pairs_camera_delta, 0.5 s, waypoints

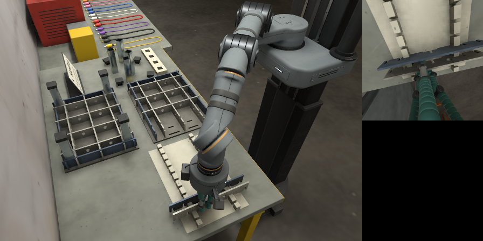R 71 257 810, 0 72 69, 58 -56 59, 12. Base. Camera 783, 0 -72 -70

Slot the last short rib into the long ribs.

position x=-1 y=-38 z=-34 rotation rx=-0.1 ry=+0.0 rz=+0.0 grip=-11
